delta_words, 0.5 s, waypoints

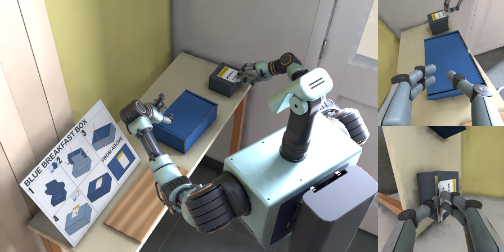R 239 1356 1523, -75 58 31, -49 -81 31, 0, tips 0 -9 146, 12 7 147, -12 8 147. L -70 1288 1241, 44 64 63, 68 22 -70, 20, tips 0 19 146, 12 -18 147, -12 -18 147. Base. Camera 2248, 1 74 67, 100 -1 0

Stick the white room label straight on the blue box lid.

R left 10 up 57 away 6t500516491i500488493m500487493 L right 0 open 1t500500500i500500500m500500500
